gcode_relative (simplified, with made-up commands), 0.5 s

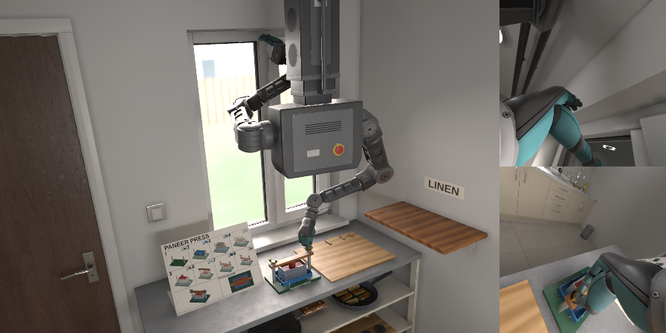R 109 -16 141, 0 0 -100, -64 77 0, 0, tips 14 37 121, 17 53 122, 7 44 66, -10 41 58. L 409 36 1068, 85 51 11, 35 -40 -85, 96, tips 15 12 123, 21 -106 124, 4 -106 125, -13 -107 122. Base. Camera -1219 576 982, 93 -23 -28, -26 -96 -7

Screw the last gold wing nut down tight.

T1 G91 G1 X-0.3 Y0.6 Z0.5 A-0.1 B-0.2 C-26.7 S5.9
T1 M100 (thumb) 0.1 -3.9 2.1
T1 M100 (index) -0.7 6.1 1.9
T1 M100 (middle) -0.9 0.0 3.0
T1 M100 (ring) 0.0 -0.6 3.9
